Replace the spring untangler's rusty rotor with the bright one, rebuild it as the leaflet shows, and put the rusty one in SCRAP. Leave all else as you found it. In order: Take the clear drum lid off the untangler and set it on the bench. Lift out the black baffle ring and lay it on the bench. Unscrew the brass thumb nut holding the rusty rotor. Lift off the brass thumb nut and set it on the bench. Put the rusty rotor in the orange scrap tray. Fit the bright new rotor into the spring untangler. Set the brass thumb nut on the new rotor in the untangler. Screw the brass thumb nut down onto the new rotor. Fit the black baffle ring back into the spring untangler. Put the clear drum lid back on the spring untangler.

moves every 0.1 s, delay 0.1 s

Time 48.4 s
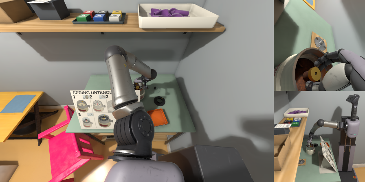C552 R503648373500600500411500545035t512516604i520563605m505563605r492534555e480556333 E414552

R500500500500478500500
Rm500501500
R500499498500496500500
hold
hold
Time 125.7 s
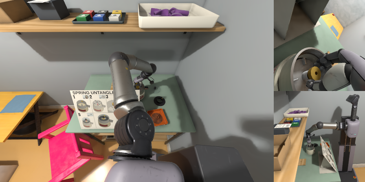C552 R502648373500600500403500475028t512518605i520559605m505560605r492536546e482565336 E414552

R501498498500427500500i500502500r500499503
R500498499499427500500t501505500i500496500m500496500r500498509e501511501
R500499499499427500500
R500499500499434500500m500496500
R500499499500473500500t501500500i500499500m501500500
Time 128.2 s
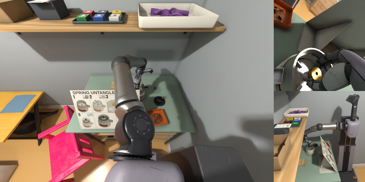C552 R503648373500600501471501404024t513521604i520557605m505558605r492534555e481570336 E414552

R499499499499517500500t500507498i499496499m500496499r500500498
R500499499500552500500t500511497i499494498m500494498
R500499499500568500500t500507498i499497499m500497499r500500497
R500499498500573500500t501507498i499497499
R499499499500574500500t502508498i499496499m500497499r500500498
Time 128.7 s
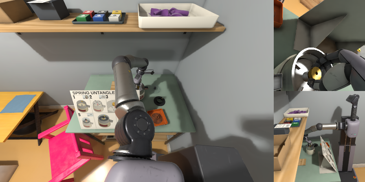C552 R503648373501600500425500433022t511522604i520556605m505557605r492534552e483568337 E414552

R499499499501574500500t502510498m500496499r500500498e494480495
R499499499501574500500t503512497i499495499m500495498r500500498
R500498499501574500500r500500498
R500498499500566500500t502510498i500496499m500497499
R500498499500527500500t500503500i500499500m500499500r500500501
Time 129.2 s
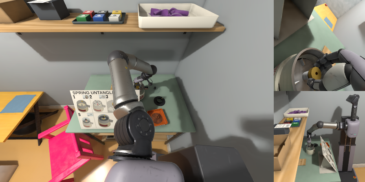C552 R503648373500600500405500530021t512522604i520556605m506556604r492534549e479560334 E414552

R500499499500482500500t500499500i500501500m500501500
R500499500500447500500t500498500i500503500m500502500
R500499499500432500500t500497500i500504500m500503500
R500499499500428500500i500503500m500503500e516520508
R500499498499427500500r500500501
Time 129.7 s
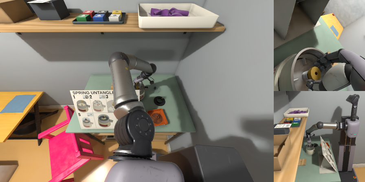C552 R502648373500600500403500475028t512519604i520560605m506560605r492534551e482565336 E414552

R500499499499427500500t500499500i500501500r500500502
R501498499499426500500t501505500i500496500m500496500r500500504
R500499500500427500500r500500504e492508499
R500498500500430500500i500496500
R499498499500450500500t500504499i500499500m499500500r500500501
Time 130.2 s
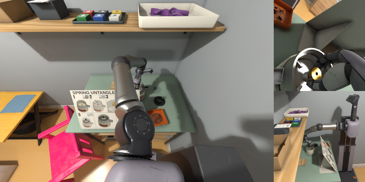C552 R503648373500600500472500404023t513521605i520557605m506558605r492534555e481569336 E414552

R500498499499472500500t500509498i499497499m500497499r500500498
Rt500513496i499495498m500495498
Rr500500497
Rt499509498i500495499
Rr500500498
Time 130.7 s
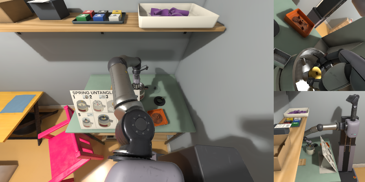C552 R503648373500600500497500400021t514523604i520557605m505557605r492534553e479569336 E414552

Rr500500498
Rr500500498
R500498498
Rt499509498i499496499r500500498
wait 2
R499498498501523500500m500496499r500501498
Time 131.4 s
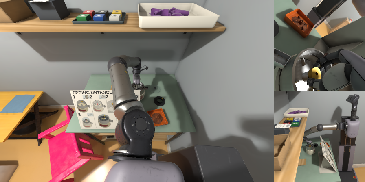C552 R503648373500600500496500400022t513522604i520556605m505557605r492534549e478569336 E414552

R499498498501546500500
R499499498500565500500
R499499498500571500500e516494504
R499498499500573500500t501510497r500501499
R499498499500574500500t501512497m499494498
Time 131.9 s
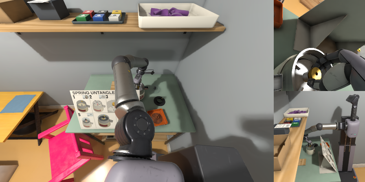C552 R503648373501600500425500433022t511522604i520556605m506557605r492535547e483568337 E414552

R499498499500574500500t501514496i499495499
R499498500501574500500e489479493
R499498500501574500500t502514496
R499498500501566500500t501510497i500496499m500495498
R500498500500527500500t500503500i500499500m500499500
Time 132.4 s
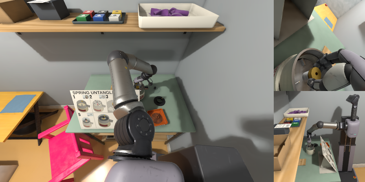C552 R503648373500600500405500530021t511522604i520556605m505557605r492536546e478559334 E414552

R500499500500482500500t500499500i500501500m500501500
R500499500500447500500t500498500i499502500m500503500
R500499499500432500500t500497500i500504500m500504500
R500499499500427500500m500503500e517519508
R500499498499427500500i500502500
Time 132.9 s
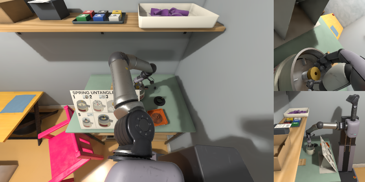C552 R502648373500600500403500475029t511519605i520559605m505561605r492536546e482565336 E414552

R501498498499427500500t501498500i500501500r500499504
R501498499500427500500t501505500i500496500m500496500r500498509
R501498499500427500500t501505500
R500499500500434500500i500496500m500496500
R499499499499473500500t501503499i500499500m501500500e496502499
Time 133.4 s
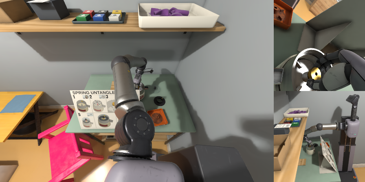C552 R503647373500600501472501404024t513521605i520557605m505558605r492534555e481569336 E414552

R499499499499518500500t501508498i499498499m500498499r500500499
R500499499500552500500t500512496i499495498m500496498r500500497
R500499499500568500500t499507498i500498499m500498499
R500499498500572500500t501507498i500497499m500498499r500500498
R499498498500574500500t502508498i499496499m500497499r500500498e500484497
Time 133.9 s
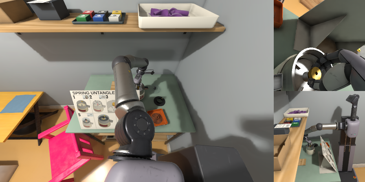C552 R503648373500600500425500433022t511522604i520556605m505558604r492534552e483568337 E414552

R499498499501574500500t503510498m500496499r500500498
R499498499501574500500t503512497i499496499m500495499r500500498
R499498499501574500500t503513497i499495499r500500498
R499498499500566500500t502510498i500496499m500497499
R500498499500527500500t500503500i500499500m500499500r500500501
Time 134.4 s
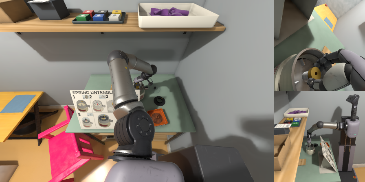C552 R503647373500600500405500530021t512522604i520556605m505557605r492534549e478559334 E414552

R500499499500482500500t500499500i500501500m500501500e508505504
R500499500500448500500t500498500i500502500m500502500
R500499499500432500500t500498500i500503500m500503500
R500499499500428500500m500502500
R500499498500427500500
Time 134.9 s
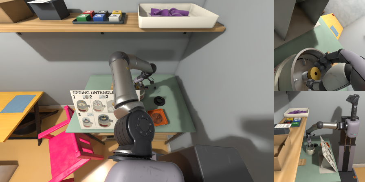C552 R502648373500600500403500475027t512519604i520559605m505560605r492534551e482564336 E414552

R500499499499427500500t500499500r500500501
R501499499499427500500t501504500i500497501m500497501r500500505e501512501
R501499500499427500500m500496501
R500498500500434500500t501501500i500501500m500501500r500500503
R499498499500473500500t500505499i500500499m500499499
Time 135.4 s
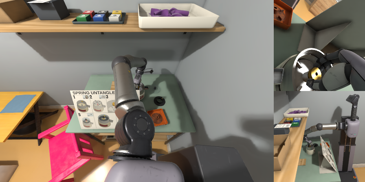C552 R503648373500600500472500404024t513521605i520558606m505558606r492534555e481569336 E414552

R499498498500518500500t500510498i499497499m500496498r500500497
R500499498500552500500t500512497i499496499
R500499498500568500500t500510498m500497499e515492503
R500499498500573500500t502510497m500497499r500500498
R499499498500575500500t504511497i500496499m500496498r500500498
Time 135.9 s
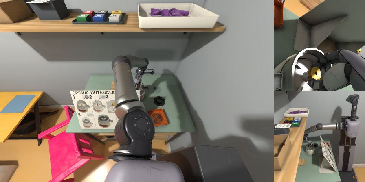C552 R503648373500600500426500433022t511523604i520557605m505557605r492534552e483567337 E414552

R499499499500575500500t504512496r500500498
R499498499500575500500t504514496i499495499m500494498r500500498
R499498499500576500500m500495499r500500498e483477490
R500498498501568500500t502511497i499496499m500496499
R500498498500529500500t500504500i500499500m500499500r500500501
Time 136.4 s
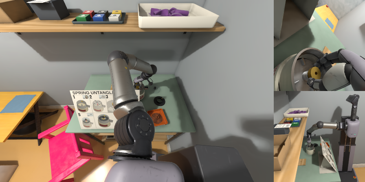C552 R503648373500600500404500529021t513523604i520556605m505556604r492534549e478560334 E414552

R499498499500484500500t500499500i501501500m500501500
R499499500500449500500t500498500i500502500m500502500
R500499499500434500500t500498500i500503500m500503500e519519510
R501499499500429500500i500502500m500502500
R500499499499427500500
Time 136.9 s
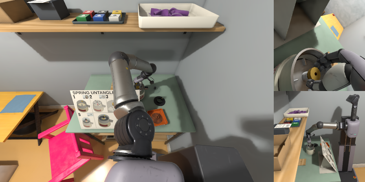C552 R502648373500600500401500485027t512519604i520559605m505559605r492534551e481563335 E414552

R500499499499427500500
R500498499499427500500t501504500i500497501m500497501r500500505
R501498499500427500500m500496501
R500498499500430500500t500502500i500501500m500501500e483503496
R499499499499450500500t500506499i499500499m500500499r500500501
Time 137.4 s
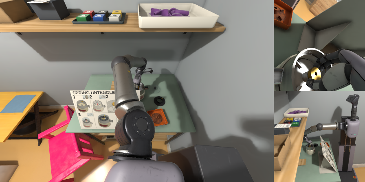C552 R503648373500600501472501404024t513521605i520557606m505558606r492534555e481569336 E414552

R499499499499472500500t500511497i499497499m500497498r500500498
Rt501514496i499495499m500495498
Rr500500497
Rt500513496i500494498m500494498
Rr500500498
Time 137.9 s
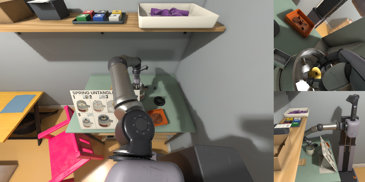C552 R503648373500600500497500400021t514523604i520557605m505557604r492534552e479569336 E414552

R499499498500513500500r500500498
R499498498501535500500i499495499r500500498
R499499498501556500500
R499499498501568500500r500500498
R499499498500573500500t500511497i499496499m500496499
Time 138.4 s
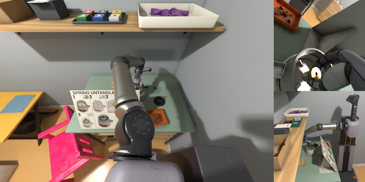C552 R503648373501600500450501414021t513523604i520556605m506557604r492534550e482569337 E414552

R499499499500574500500t500513497m500495499r500501498e504487499
R499498499500574500500i499496499
R498498499500574500500
R499499500501573500500t501514496m499494498r500501499
R499499500501573500500e483476489
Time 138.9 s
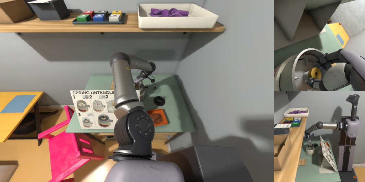C552 R503648373500600500400500501021t513523604i520556605m506557605r492535548e481562335 E414552

Rt501507498i500498499m500497499
R499499500500504500500t499500500i500499500m501500500r500499501
R500499501500463500500t500498500i500501500m501502500
R500499500500438500500t500498500i500503500m500503500
R500499499500429500500t500498500i500504500m500504500
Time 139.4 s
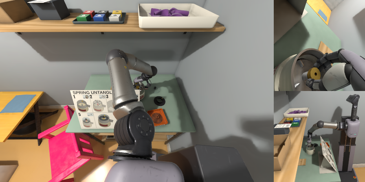C552 R502648373500600500400500506026t513520605i520558605m506559605r492535548e481562335 E414552

R501499498500427500500i500502500m500502500
R500499498499426500500e512517506
R501499499499426500500t500498500r500500502
R500498500500427500500t500505500i500497501m499496501r500499507
R501498500500427500500t500505500
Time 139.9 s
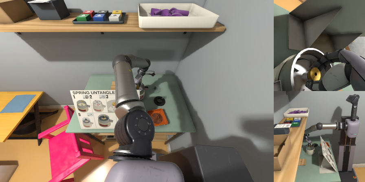C552 R503648373500600500445500416029t513518605i520559605m506560605r492534551e483568337 E414552

R499498499500452500500i500496500m499495500
R499499499499496500500t500505499i500499499m500498499
R500499498500537499500t500510497i500497499m500497498r500501499
R501499499500562500500t501515496i499494499m500495498r500500497e516495503
R501499498500571500500i499494499
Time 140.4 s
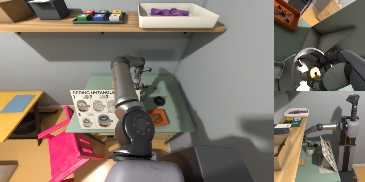C552 R503648373501600500450501413022t512523604i520557605m505557605r492534554e483569336 E414552

R500499498500574500500t503514496i499493498m500494498r500500498
R499499498500575500500r500500498
R499499498500575500500t504515496r500500498e491480494
R500498499501576500500r500500498
R500498499501576500500
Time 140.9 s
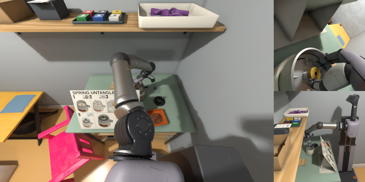C552 R503648373501600500400501499021t512522604i520556605m505556604r492534550e481562335 E414552

R500498498500551500500t502508498i500497499m500498499
R500498498500506500500t499500500i500499500m499500500r500500501
R499499499500464500500t499498500i500501500m500501500
R500499499500439500500t500497500i500503500m500502500
R501499499499430500500t500497500i500504500m501504500e519519509
